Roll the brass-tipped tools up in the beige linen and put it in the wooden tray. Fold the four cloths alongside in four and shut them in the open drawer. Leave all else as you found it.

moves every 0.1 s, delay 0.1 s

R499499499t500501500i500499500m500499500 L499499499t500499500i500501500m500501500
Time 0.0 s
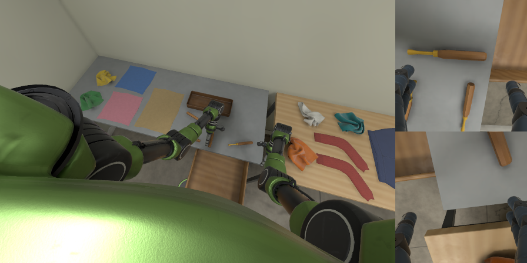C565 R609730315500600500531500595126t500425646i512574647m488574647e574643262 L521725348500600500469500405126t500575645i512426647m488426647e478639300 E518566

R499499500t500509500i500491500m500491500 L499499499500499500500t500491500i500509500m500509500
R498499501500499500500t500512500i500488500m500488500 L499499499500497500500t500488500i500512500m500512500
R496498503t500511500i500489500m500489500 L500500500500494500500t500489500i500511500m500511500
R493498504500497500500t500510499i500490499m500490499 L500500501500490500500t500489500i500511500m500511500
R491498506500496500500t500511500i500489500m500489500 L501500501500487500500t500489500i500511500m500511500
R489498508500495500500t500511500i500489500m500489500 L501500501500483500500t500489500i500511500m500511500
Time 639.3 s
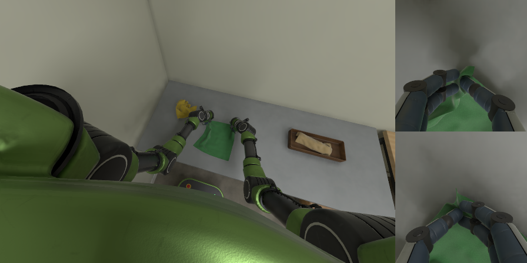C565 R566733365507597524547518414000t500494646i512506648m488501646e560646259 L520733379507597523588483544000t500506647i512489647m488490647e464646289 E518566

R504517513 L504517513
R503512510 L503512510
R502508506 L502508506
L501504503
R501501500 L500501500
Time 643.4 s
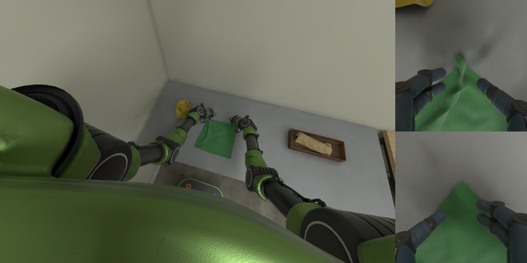C565 R569733369508597523557515419043t500469646i512530647m488530647e562644265 L519733384508597523593485534044t500531646i512470647m488471646e466644295 E518566

R499489490497478496500 L495489492499521505500
R498493489497478496500 L495494491500522505500
R498495489497478496500 L495495490500523505500
R498496488497478496500 L495496489500523505500
R497496488498477496500 L495496488500523505500
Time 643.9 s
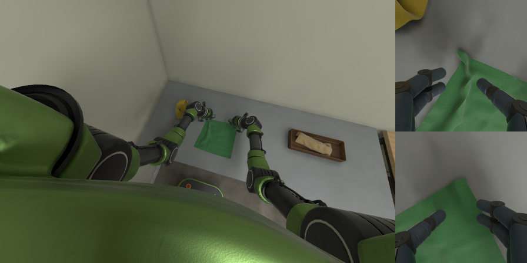C565 R568729364507598521582507443043t500469646i512530647m488530647e563644263 L517729381507598520600493500044t500531646i512470647m488470646e464645295 E518566

R497497487498477497500 L495497488500522504500
R497497487498477497500 L495497487500522504500
R497498487497478496500 L495497487500522504500
R497498487497478496500 L495498487500522505500
R496498486497478496500 L495498487500523505500
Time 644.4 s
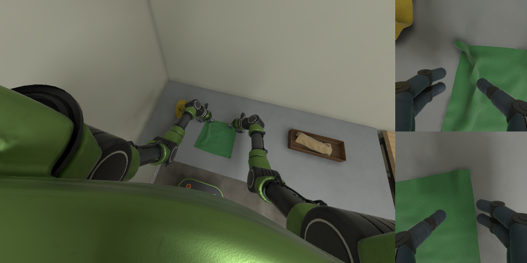C565 R567729360505598520595501469043t500469646i512530647m488530647e564644264 L515729376507598519596498471044t500531646i512470647m488471646e464644295 E518566

R496498486497477496500 L495498487500523505500
R496498486497477496500 L495498486500523505500
R496498486497477496500 L495498486500522505500
R496499486498478496500 L495499486500522505500
R496499486498478496500 L495499487500522504500
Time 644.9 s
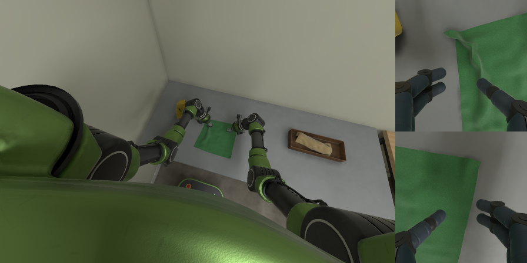C565 R565728354505598518600494505043t500469646i512530647m488530647e563644264 L513728370506598517579506439044t500531646i512470647m488471646e464644296 E518566

R496499486498478496500 L496499487501523504500
R496499487498478496500 L496499488501523504500
R496499487498477496500 L496499487501522505500
R496500487499477496500 L495500487501522505500
R497500487499477495500 L495500487502522504500
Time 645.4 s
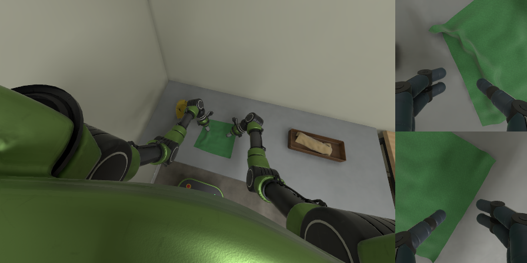C565 R564728349505598518592489537043t500469646i512530647m488530647e562644264 L511728365505598517555511417044t500531646i512470647m488471646e465644295 E518566

R497500487499478495500 L495500488502523504500
R496500487499478495500 L495499488502523504500
R496500487499478496500 L495500487502523504500
R496500488499477496500 L496500487502522504500
R497500488499477496500 L496501487502522504500
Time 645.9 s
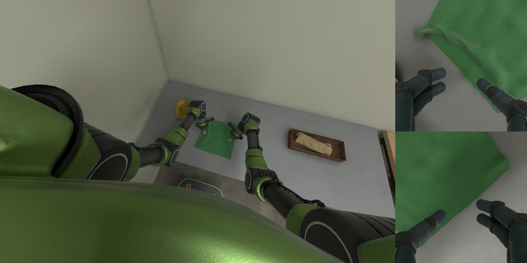C565 R562728344506598518574484565043t500469646i512530647m488530647e561645263 L509728361506598518524516404044t500531646i512470647m488471646e465645293 E518566

R496500488499478495500 L496500488502522504500
R496500487499478495500 L495500488502523504500
R496501487499478495500 L495501487502523505500
R496501487499478496500 L495501487502522505500
R496501488499479496500 L496501488502520504500
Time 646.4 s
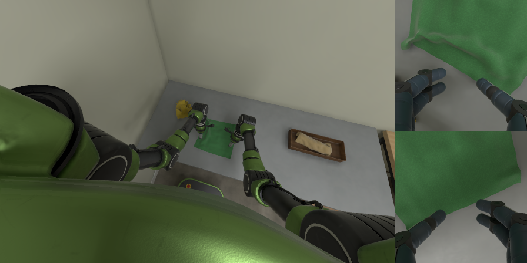C565 R561729339506598519551481584043t500469646i512530647m488530647e559645261 L507729356506598519494519402044t500531646i512470647m488471646e465646290 E518566

R497500489499482496500 L496501489501518503500
R498500491500486497500 L497501492501514503500
R498500494500490498500 L498500494501510502500
hold
hold
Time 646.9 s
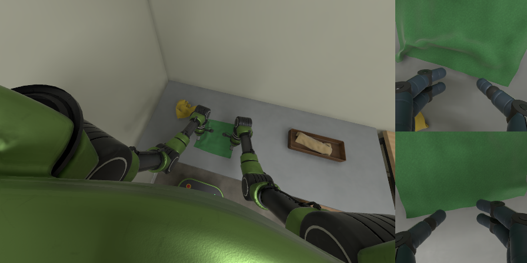C565 R560729336506598520530479593043t500469646i512530647m488530647e558646258 L506729353506598520472521406044t500531646i512470647m488470646e465647287 E518566

hold
hold
B504500500
B513500500
B523500500
B528500500
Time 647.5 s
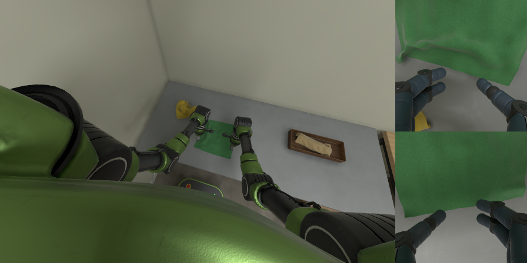C565 R560729337506598520529479593043t500469646i512530647m488530647e558646260 L506729354506598520471521407044t500531646i512470647m488471646e466647289 E518566

B523500500
B512500500
R499498495
hold
hold
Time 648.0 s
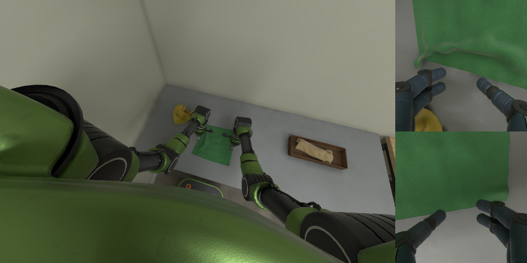C566 R559730333506598519529480594043t500469646i512530647m488530647e556646254 L505730350506598519471520406044t500531646i512470647m488470646e463647282 E518566

L500499500500500500500
hold
hold
hold
hold
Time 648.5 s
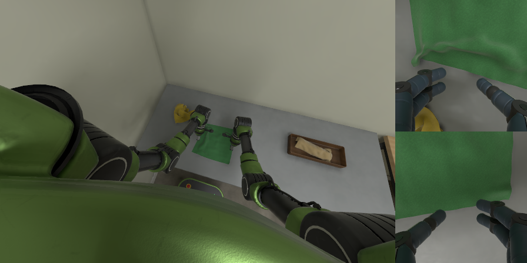C565 R560730336506598520529480593043t500469646i512530647m488530647e558646258 L506730353506598519471520407044t500531646i512470647m488470646e465647287 E518566

hold
hold
hold
hold
R500502500499500500500 L501502501499500500500
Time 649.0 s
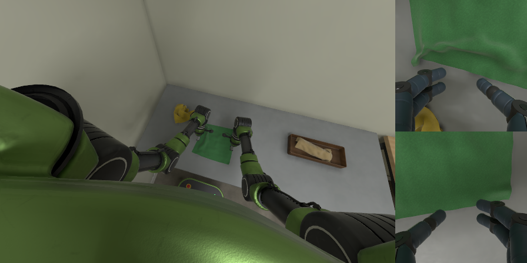C565 R560729336506598520529479593043t500469646i512530647m488530647e558646259 L506729353506598520471520407044t500531646i512470647m488470646e465647288 E518566

R500503499498500500500 L502503500498501501500
R499506498497500501500 L503506500497502501500
R499509497495500502500 L505509500495503502500
R499514497493500502500 L506513501494504502500
R500517498492500502500 L507516501492504503500
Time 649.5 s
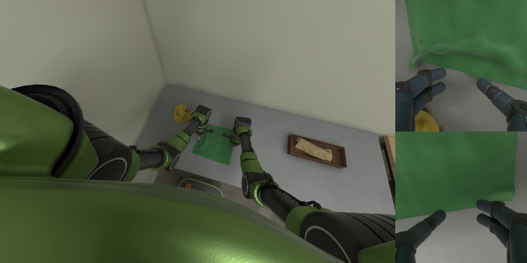C565 R560732335505599516530484594043t500469646i512530647m488530647e558645262 L507732353505599515468516406044t500531646i512470647m488470646e469645292 E518566

R500519498492500502500 L506518502492504503500
R500519498492500502500 L506519502493504502500
R500517498493500502500 L504518501494503502500
R500515498495500502500 L502515500495502502500
R499511498496500501500 L501510499496501501500
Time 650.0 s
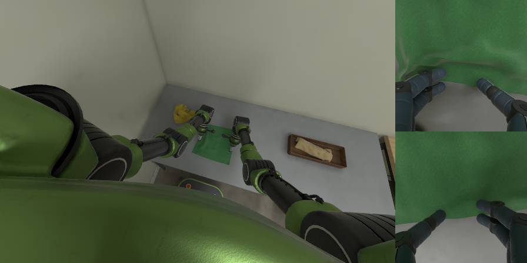C565 R560739334502600505530495595043t500469646i512530647m488530647e559640272 L509739354502600505463506407044t500531646i512470647m488470646e475638303 E518566

R499507498 L500506499497501501500
hold
hold
hold
hold
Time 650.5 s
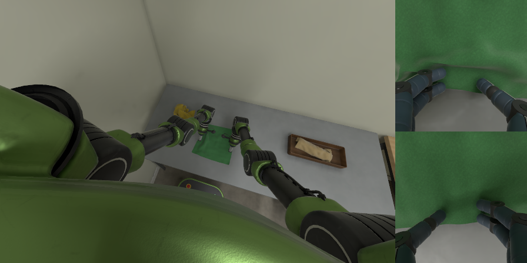C565 R559743334501600501530498595043t500469646i512530647m488530647e559636279 L510743354500600501462501408044t500531646i512470647m488470646e481631312 E518566

hold
hold
hold
L500498498
hold
hold
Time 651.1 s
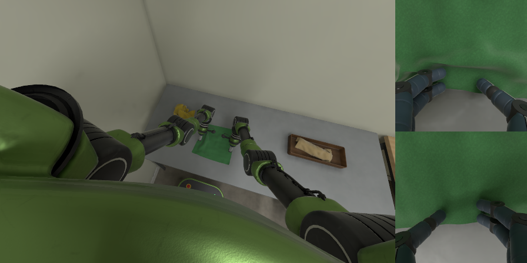C565 R559743334501600501530498595043t500469646i512530647m488530647e559636279 L510743354500600501462501408044t500531646i512470647m488470646e481631312 E518566

L499498498
hold
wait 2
L499499498
R500500499 L499500498
R500502499 L499502498
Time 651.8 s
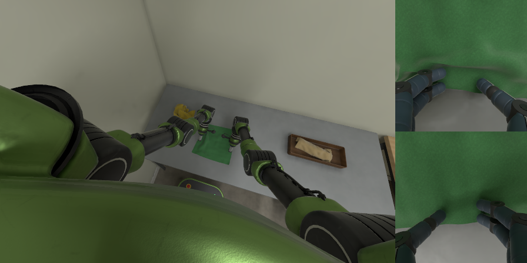C565 R559743334501600501530498595043t500469646i512530647m488530647e559636279 L510743354500600501462501408044t500531646i512470647m488470646e481632312 E518566

R500502499 L500502499
R500503498 L500502499
R500502498 L499503499
hold
Rt500499500
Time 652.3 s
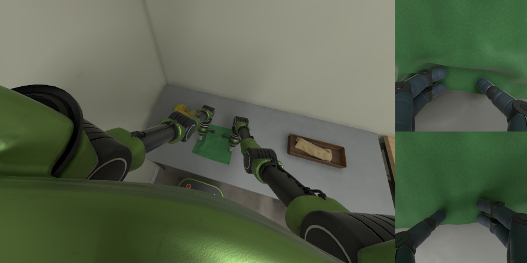C565 R560743335501600501530499595043t500470645i512530647m488530647e560635282 L510743354500600501462501408044t500532645i512470647m488471646e484627318 E518566

L499502498t500499500
hold
Lm500499501
Rt500499501 Li500499500
Rt500503501i500496500m500496500 Lt500496500i500504500m500503500
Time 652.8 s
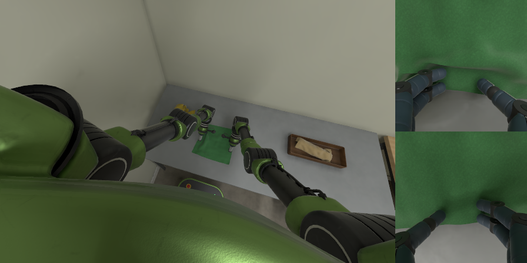C565 R560743335501600501530498595043t500469645i512530647m488530647e560635282 L510743354500600501462501408044t500532645i512471646m488471646e484627318 E518566

Rt500504501i500495500m500495500 Li500505500m500504500
Rt500505500i500495500m500495500 L499501498t500496500m500505500
Rt500505500i500495500m500495500 Lt500496500i500505500
Rt500505500i500495500m500495500 Lt500496500i500505500m500504500
R500502499t500505500i500495500m500495500 Lm500504500
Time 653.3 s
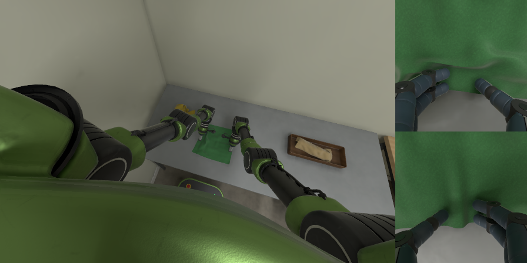C565 R560743335501600501530499595033t500474645i512524647m488524647e560635282 L510743354500600501462501408035t500528645i512476646m488476646e484627317 E518566

Rt500505500i500495500m500495500 Lt500496500i500504500m500504500
Rt500504500i500495500m500495500 Li500504500m500504500
Rt500504500i500495500m500495500 Lt500496500i500504500m500504500
Rt500504500i500495500m500495500 Lt500497501i500504501m500504501
Rt500504500i500495500m500495500 Lt500497501i500504501m500504501
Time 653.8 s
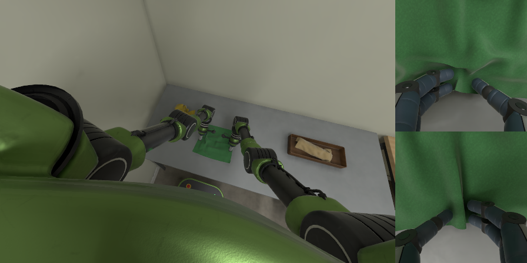C565 R560743335501600501530499595018t500481645i512516647m488516646e560635282 L510743354500600501462501408024t500523645i512482646m488482646e484627317 E518566

Rt500504501i500495500m500495500 Lt500497500i500505500m500504500
Rt500503501i500495500m500495500 Lt500496500i500506500m500505500
Rt500504500i500495500m500496500 L498501497t500496500i500506500m500505500
R500503498t500504500i500495500m500495500 Lt500496500i500505500m500504500
Rt500504500i500495500m500495500 Lt500496500i500505500m500505500
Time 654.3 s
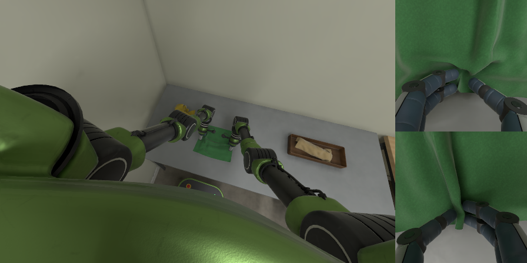C565 R560743335501600501530498595007t500486645i512510647m488511647e560635282 L510743355501600501462501408013t500518645i512489647m488488646e484628317 E518566

R500502498t500504500i500495500m500495500 Lt500496500i500505500m500505500
Rt500499500i500495500m500499500 Lt500496500i500505500
R499502497i500494500 Lt500496500i500505500m500505500
Rt500501499i500496499m500498499 L498502497t500496500i500506500m500505500
Rt500505499m500495499 Lt500496500i500506500m500505500
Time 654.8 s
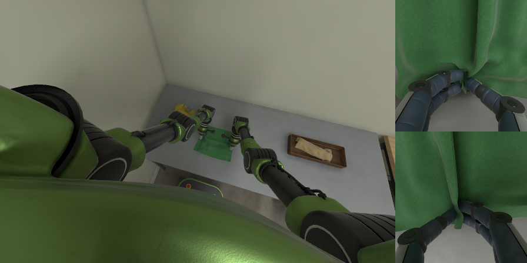C565 R560743335501600502530498595004t500485645i512503647m488510647e560635281 L510743355501600501462502408002t500513645i512496647m488494647e483628316 E518566

Rt500508497i500497497m500493497 Lt500496500m500505500
Rt500509497i500495497m500492497 L498501495t500499500i500501500m500501500
Lt500495498i500504498m500504498
R500501498 L497501495t500491497i500507497m500506497
Ri500496498 Lt500490496i500508496m500507497
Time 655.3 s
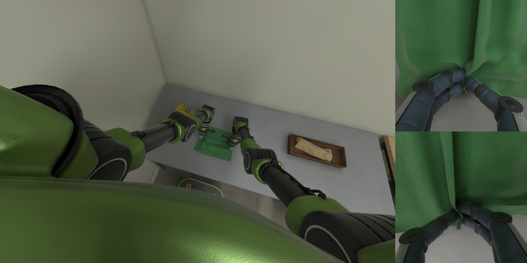C565 R560743335501600502530498595000t500489644i512503646m488507646e560635281 L510743355501600501462502408000t500513646i512497647m488496647e483629315 E518566

Lm500507497
R500502497 L498501497
hold
hold
hold
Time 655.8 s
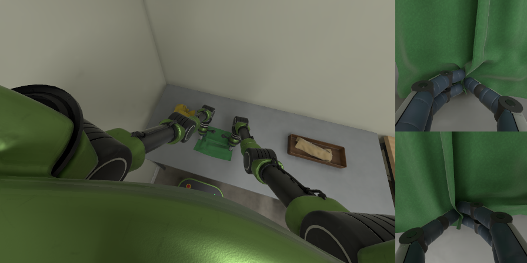C565 R560743335501600502530498595000t500489644i512503646m488507646e560635281 L510743355501600501462502408000t500513646i512497647m488496647e483629315 E518566

hold
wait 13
L498502497
L498501497
hold
R500502498
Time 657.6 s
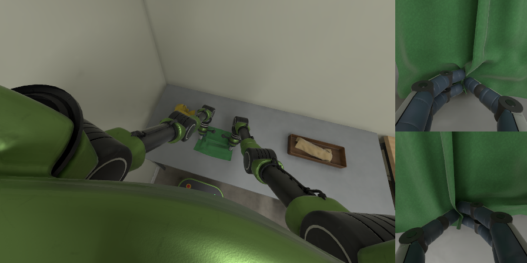C565 R560743335501600502530498595000t500489644i512503646m488507646e560635281 L510743355501600501462502408000t500513646i512497647m488496647e483629316 E518566

hold
hold
hold
R500500497 L498500497501500500500
R500498497501500500500 L498497497
R500494498503500500500 L498493497503499499500
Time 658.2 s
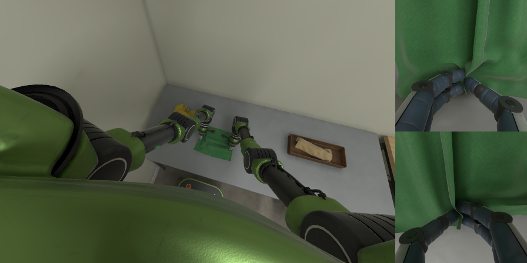C565 R560743335501600502530498595000t500489644i512503646m488507646e560635281 L510743355501600502462502408000t500513646i512497647m488496647e482630315 E518566

R501488497504500499500 L497487496504499498500
R501482497506500499500 L497482495506499498500
R500479496507500498500 L496479494507499498500
R500478496508500498500 L496478494508498497500
R500478496509500497500 L496478493509498497500
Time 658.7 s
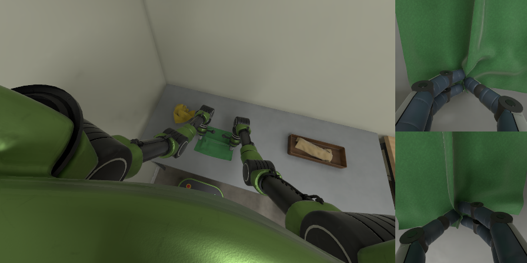C565 R560737334502600509530491595000t500490644i512503646m488505646e558643266 L509737353503600509463509407000t500513645i512497647m488496647e472642297 E518566

R500478495510500497500 L496478493510498496500
R499479493510500497500 L496479491510499496500
R499479492510500497500 L496479490510499496500
R498479491510500497500 L495479489510499497500
R498480490510500497500 L495480489510498497500
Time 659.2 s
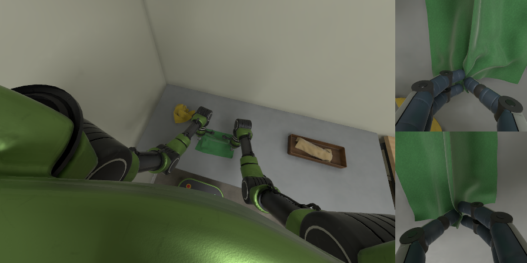C565 R560728332507597523529476593000t500490644i512504646m488505646e557648251 L508728350508597522466524409000t500513645i512497647m488496647e463648282 E518566

R498480490510500497500 L495480489510498497500
R498481490509500497500 L495481489509498497500
R497481490508500497500 L495481488508499497500
R497481490508500498500 L495481488508499497500
R497481489507500498500 L495481487507499497500
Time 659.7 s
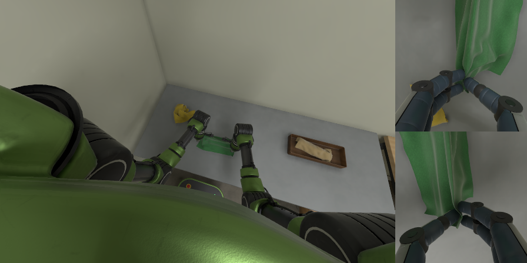C565 R559721329510593534528464589000t500490644i512504646m488505646e557650241 L506721347511593534469536412000t500512645i512497647m488496647e457650273 E518566

R497482488507500498500 L495482487507499498500
R496482487507500498500 L495482486507499498500
R496482487507500498500 L495483485507499498500
R496483486507500498500 L496483485507499498500
R496485486506500498500 L496484486506499498500
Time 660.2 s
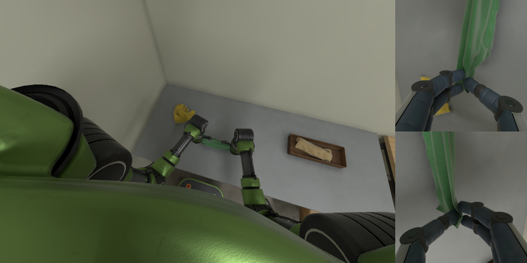C565 R558713325513589543527455585000t500490644i512504646m488505646e556651230 L504713342514589544472546416000t500512645i512497647m488496647e450651263 E518566

R497486488506500498500 L496486488505499498500
R497489491 L496490490504499498500
R498493493503500499500 L497493493503499499500
hold
L499498498501500500500
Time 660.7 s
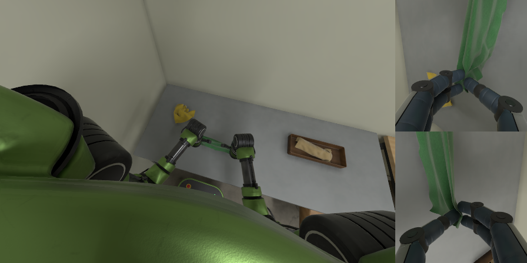C565 R556708321515585550526448581000t500490644i512504646m488505646e557650222 L503708338516585550475552419000t500512645i512497647m488496647e445650257 E518566

R500499499
hold
hold
hold
hold
